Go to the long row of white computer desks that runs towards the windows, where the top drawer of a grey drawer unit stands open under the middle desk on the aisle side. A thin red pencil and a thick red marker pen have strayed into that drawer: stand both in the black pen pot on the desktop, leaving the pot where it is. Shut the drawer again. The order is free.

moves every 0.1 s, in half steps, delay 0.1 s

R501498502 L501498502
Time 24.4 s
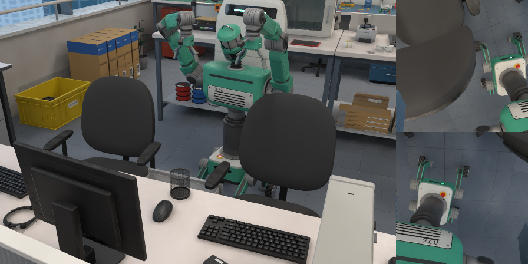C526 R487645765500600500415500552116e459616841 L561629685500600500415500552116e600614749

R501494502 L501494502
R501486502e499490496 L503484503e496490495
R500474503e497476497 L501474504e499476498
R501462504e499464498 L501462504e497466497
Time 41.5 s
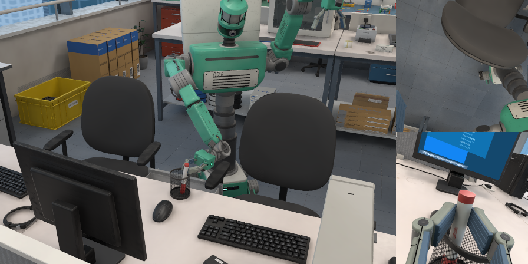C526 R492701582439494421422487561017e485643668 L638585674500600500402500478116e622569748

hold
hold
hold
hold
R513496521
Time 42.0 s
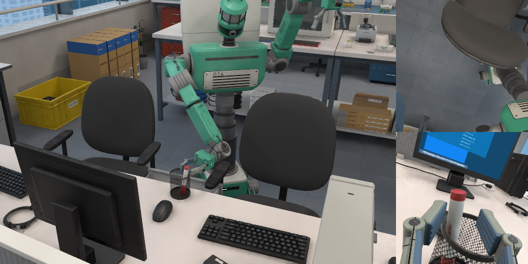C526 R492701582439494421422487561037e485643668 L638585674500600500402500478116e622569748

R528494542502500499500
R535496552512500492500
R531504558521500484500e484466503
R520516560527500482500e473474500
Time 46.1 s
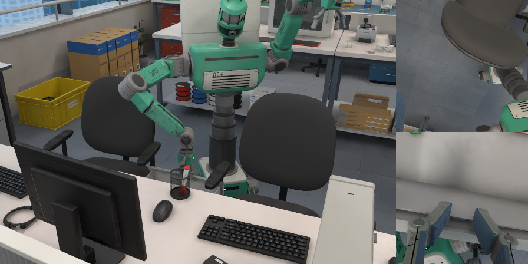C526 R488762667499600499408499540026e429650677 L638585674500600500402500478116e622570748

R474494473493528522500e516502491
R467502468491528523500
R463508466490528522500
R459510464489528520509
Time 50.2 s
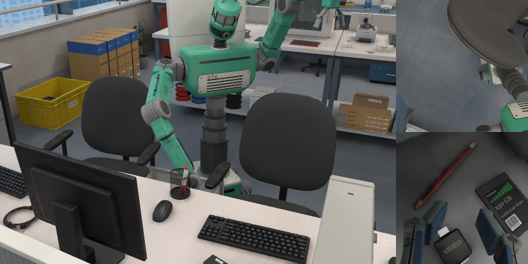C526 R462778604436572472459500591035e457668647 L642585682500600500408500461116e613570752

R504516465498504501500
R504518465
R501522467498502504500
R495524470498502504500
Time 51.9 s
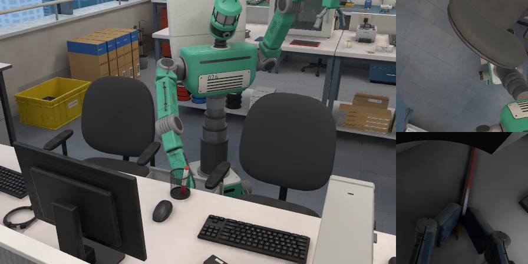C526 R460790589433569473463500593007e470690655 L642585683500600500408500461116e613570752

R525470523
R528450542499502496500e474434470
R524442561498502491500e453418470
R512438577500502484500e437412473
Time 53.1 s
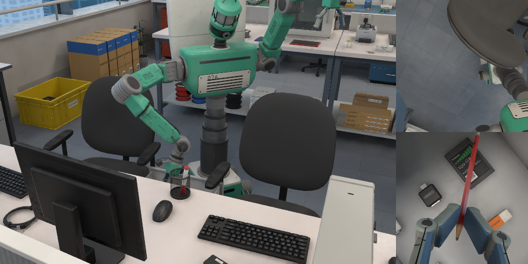C526 R465752629468591476469514594007e426644652 L642585682500600500408500461116e613570752

R506396534507504462500
R507392520507502462500
R508390506507502462500
R509390495508502464500
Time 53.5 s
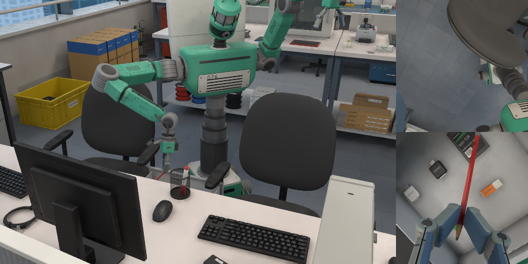C526 R466729635494598480474518595007e401638669 L642585682500600500408500461116e613569752

R510390484510500465500
R511392470510500465500
R511396461508500467500
R510398454507500468500
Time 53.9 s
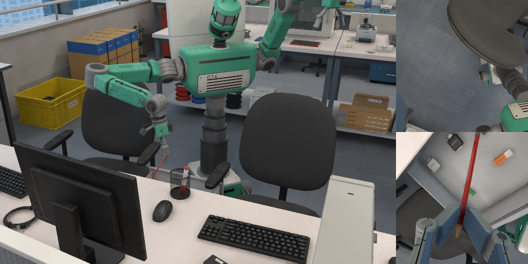C526 R468706629520597487480517596007e388640683 L642585682500600500408500461116e613570752

R508400448507500468500e502498499
R507404444508500469500e509488489
R506408439509500471500
R506408434506500471500
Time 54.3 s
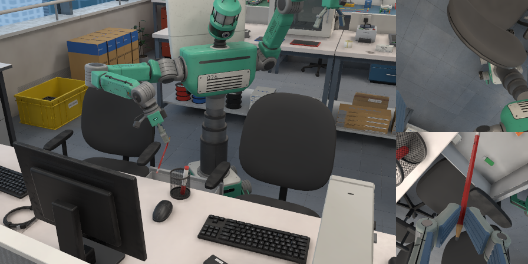C526 R469686617543590493484515597007e388639684 L642585682500600500408500461116e613570752

R504414431506498471500
R501422428508498469500
R500428421509498468500
R502446416508498467500
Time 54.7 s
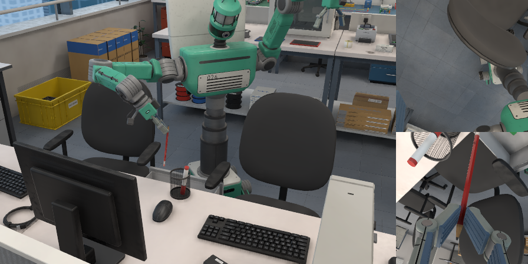C526 R470668601562578499486512598007e394632678 L642585682500600500408500461116e613570752

R503470418508498467500
R508494430508498469500
R511510445506500476500
R508510472
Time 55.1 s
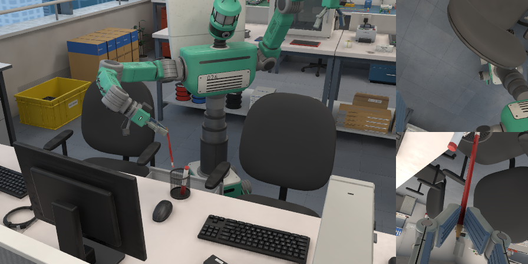C526 R471663584579561506486509599007e408631665 L642585682500600500408500461116e613569752

R503502495
R501496504500500500500
R500496506500500500500
R501500504
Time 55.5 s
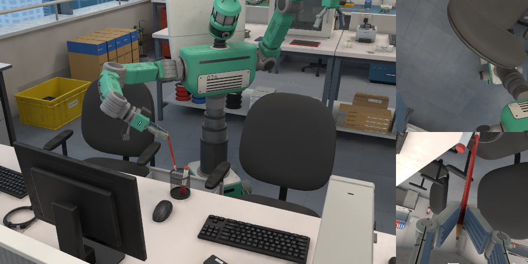C526 R471665581581559506486509599007e412632662 L642585683500600500408500461116e613569753

R501514504503502500500e503516495
R502532506504502502500
R502546506504502502500
R501552504
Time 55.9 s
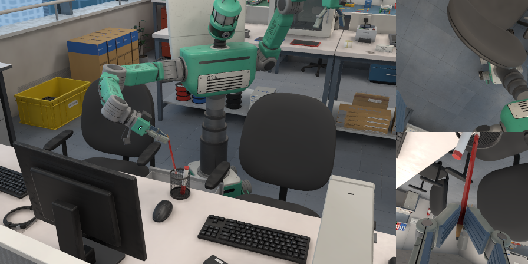C526 R471670581580559506487506599007e411635662 L642585682500600500408500461116e613570752

R500556506500502500500
R500556506500502500500
R501554504
R501552504
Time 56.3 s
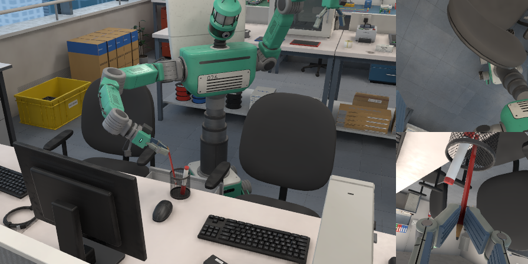C526 R471683582581559506488505599007e410639662 L642585682500600500408500461116e613570752

R503542503
R500530503500500500520
R500514503
R501502504
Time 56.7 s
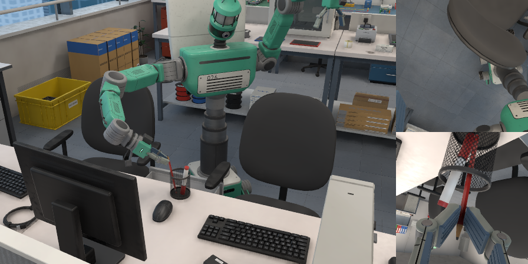C526 R471692582581559506488505599007e411643661 L642585682500600500408500461116e613570752

hold
hold
hold
hold
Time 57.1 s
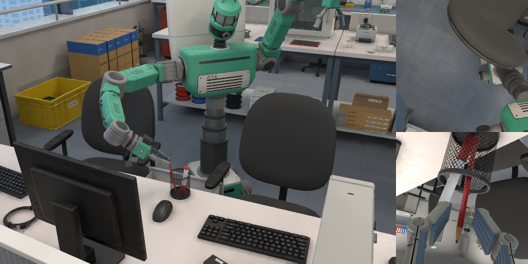C526 R471693582581559506488505599027e411643661 L642585682500600500408500461116e613570752

hold
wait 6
R483478502
R464462502498500504500
R459464517491496511500e476490518
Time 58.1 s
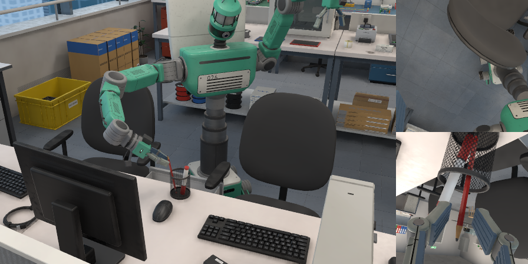C526 R470691582581559506488505599027e411642661 L642585682500600500408500461116e613570752

R466476537483490517500
R477496565479484521500
R488516587477482522500
R497534598479482521500
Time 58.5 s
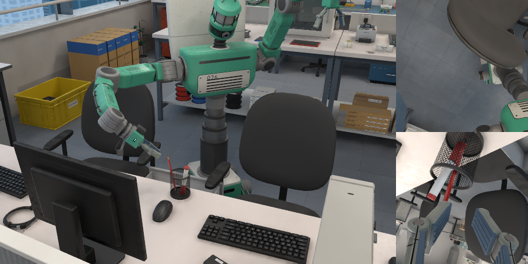C526 R462687589573568504481515597027e401639669 L642585682500600500408500461116e613570753

R506544595482482519500
R515554590484482519500
R521560585486482520473
R527564583486482520500
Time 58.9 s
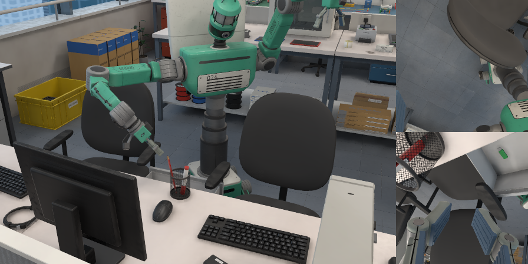C526 R463697609561579502465525590027e389643682 L642585682500600500408500461116e613570752

R531562579486482520500
R535562580486482520500
R540560579489482520500
R541554581489484520500
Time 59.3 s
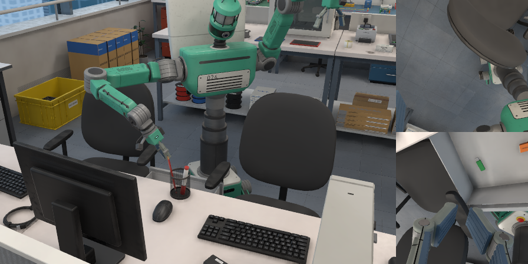C526 R470712627548588500449528582002e386646686 L642585682500600500408500461116e613570752

R541550584489484520500e511504480
R539546588490482519500e516500476
R536544590492482518500
R535544589492482518500
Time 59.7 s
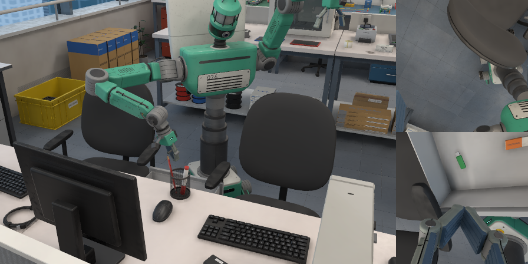C526 R478725645534594497435525572000e388646682 L642585682500600500408500461116e613569752

R533546590493482519500
R529550589493482519500
R525556584494482521500
R521566577494480521500
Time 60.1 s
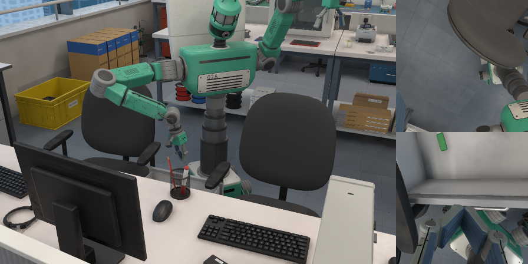C526 R486736664520598495423519561000e399645670 L642585682500600500408500461116e613569752

R518574569494478521500
R512584556496478520500
R508590540496480520500
R504580526497484518500
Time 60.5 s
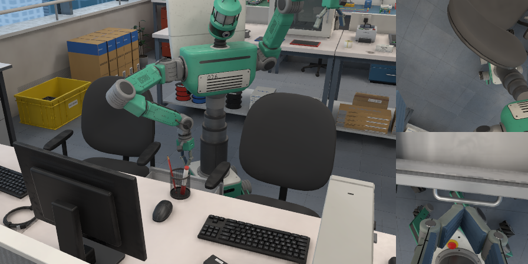C526 R489753679505600493412508547000e422653654 L642585682500600500408500461116e613569752

R502562514498488513500
R500532506500492506500
hold
R500496500
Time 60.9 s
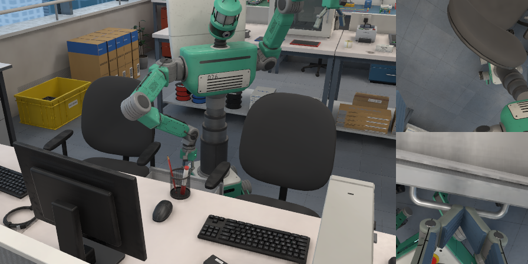C526 R490767683496600492407499538000e435663650 L642585682500600500408500461116e613569752

hold
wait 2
R500498500
hold
R500498500
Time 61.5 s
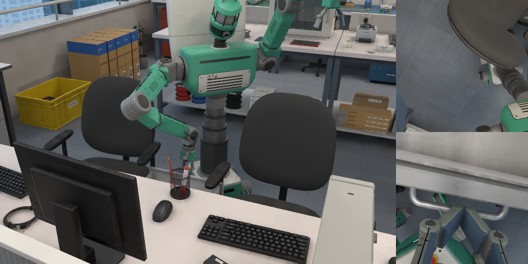C526 R490767682496600492407500538000e435663650 L642585682500600500408500461116e613569752

hold
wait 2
R495498485496500501500
R488498465493500504500
R478498445487500506500
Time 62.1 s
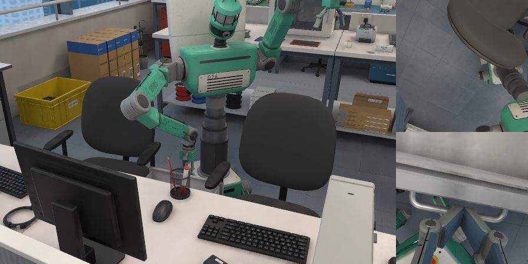C526 R489768681496600491407500538000e435662650 L642585682500600500408500461116e613569752

R469500424480500507500
R464500410474500509500 L500498503
R460500405471500512500
R461500407469500513500
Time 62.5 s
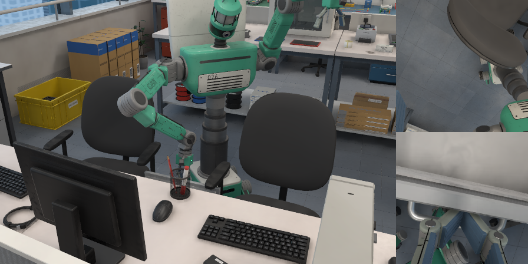C526 R483768665491597477407500538000e431659651 L642585683500600500408500461116e613569752

R460500405469500513500e494502502
R461500407469500513500
R460500405469500513500
R461500407468500512500
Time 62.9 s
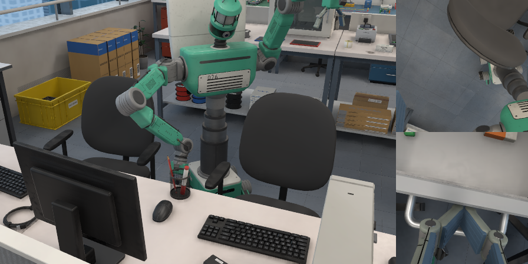C526 R475769644482588456407500538000e430658651 L642585682500600500408500461116e613570752

R461500407469500511500
R463500408471500512500
R463500408471500512500
R463500408475500511500
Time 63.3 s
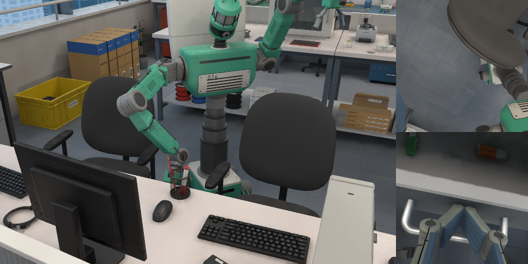C526 R466770623474574437407500538000e431660651 L642585682500600500408500461116e613570752

R464498412481500509500
R471496430488500505500
R481496453
R487496469
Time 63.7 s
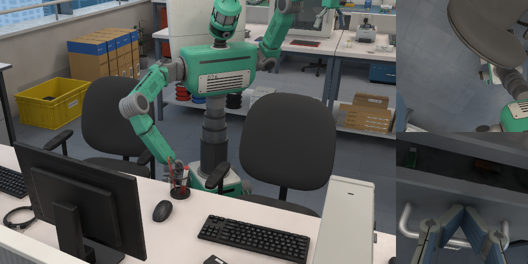C526 R458770604470562427407500538000e433663651 L642585682500600500408500461116e613570752

R489496478
R494496490
R496496493
hold
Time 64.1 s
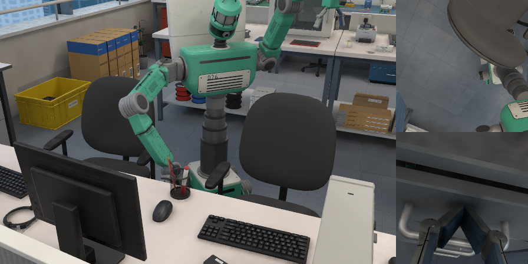C526 R457770600470562427407500537000e433662651 L642585683500600500408500461116e613569752

hold
R505490515
R514484538497500500540
R524482561500500500540
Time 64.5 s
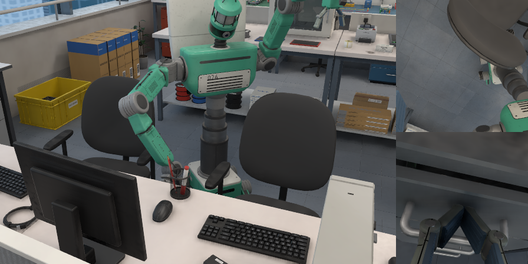C526 R457769602470562427407500538000e433662651 L642585682500600500408500461116e613570752

R528478569500502500540
R530476572498500501540
R530478572498500501540
R527480564500500500540
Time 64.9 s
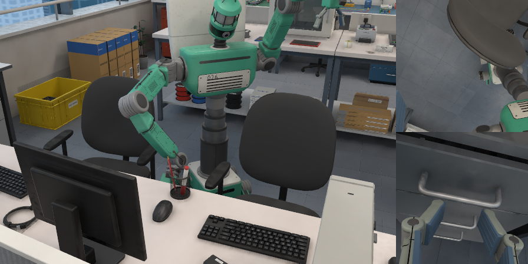C526 R463765616470561427407500537040e433661650 L642585682500600500408500461116e613569752

R522484553
R513490531
hold
hold
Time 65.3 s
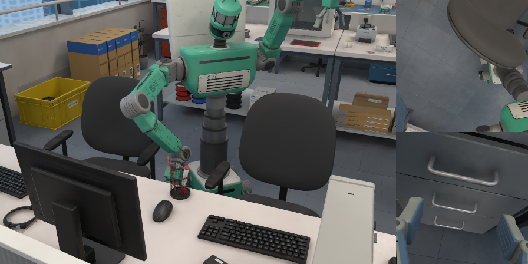C526 R467763625471562427407500537079e435661650 L642585682500600500408500461116e613570752

hold
hold
hold
hold
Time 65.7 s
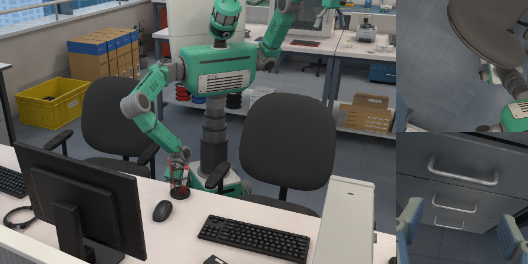C526 R467763625470562427407500538080e435661650 L642585682500600500408500461116e613570752

hold
hold
hold
hold
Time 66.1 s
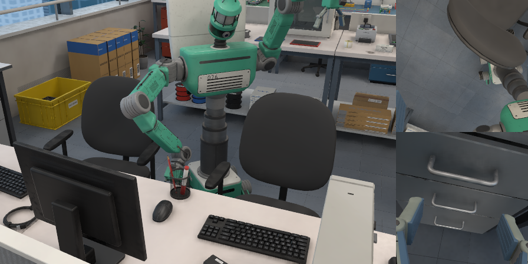C526 R467763625470562427407500538080e435661650 L642585682500600500408500461116e613570752

done
